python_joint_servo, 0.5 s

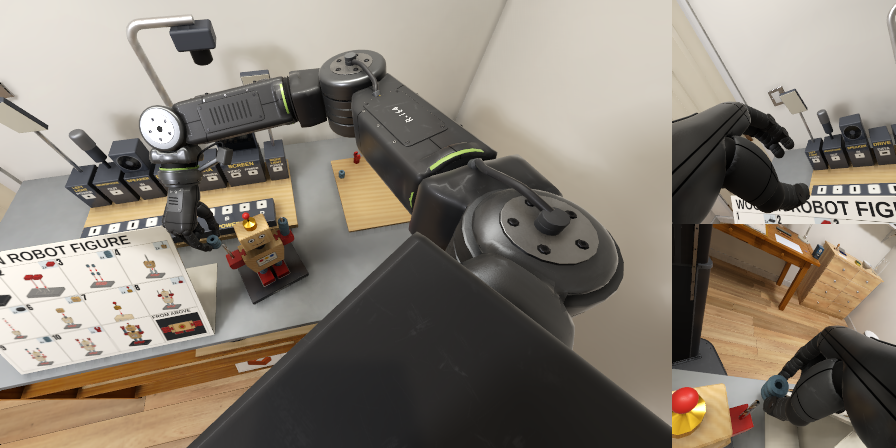R joints 84 27 -96 82 125 -78 -70, 452 -47 1078, -18 -11 -98, -53 85 0, 8, tips 13 25 105, 13 55 105, 6 37 57, -8 35 50, -18 34 46. L joints 106 65 -110 118 37 -36 87, 581 201 1214, 38 -34 -86, -92 0 -40, 35, tips 13 -15 104, 20 -63 105, 5 -63 106, -8 -33 55, -18 -33 50. Torso joints 873. Base. Head -43 57. Camera 106 -46 1529, 39 -37 -84, -68 -73 0
right.servo_j([1.463, 0.471, -1.674, 1.427, 2.183, -1.358, -1.228])
right.gripper.move(0.008)
right.move_thumb(0.013, 0.025, 0.105)
right.move_index(0.013, 0.055, 0.105)
right.move_middle(0.006, 0.037, 0.057)
right.move_ring(-0.008, 0.035, 0.050)
right.move_little(-0.018, 0.034, 0.046)
left.servo_j([1.849, 1.141, -1.928, 2.055, 0.648, -0.633, 1.512])
left.gripper.move(0.035)
left.move_thumb(0.013, -0.015, 0.104)
left.move_index(0.020, -0.063, 0.105)
left.move_middle(0.005, -0.063, 0.106)
left.move_ring(-0.008, -0.033, 0.055)
left.move_little(-0.018, -0.033, 0.050)
torso.move(0.873)
base.move(0.000, 0.000, 0.000)
head.move(-0.753, 1.000)

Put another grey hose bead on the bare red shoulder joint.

right.servo_j([1.511, 0.459, -1.790, 1.402, 2.248, -1.329, -1.273])
right.gripper.move(0.000)
right.move_thumb(0.013, 0.031, 0.104)
right.move_index(0.013, 0.049, 0.104)
right.move_middle(0.006, 0.037, 0.058)
left.servo_j([1.857, 1.141, -1.929, 2.055, 0.659, -0.635, 1.505])
left.gripper.move(0.036)
left.move_thumb(0.013, -0.014, 0.104)
left.move_ring(-0.009, -0.033, 0.055)
torso.move(0.870)
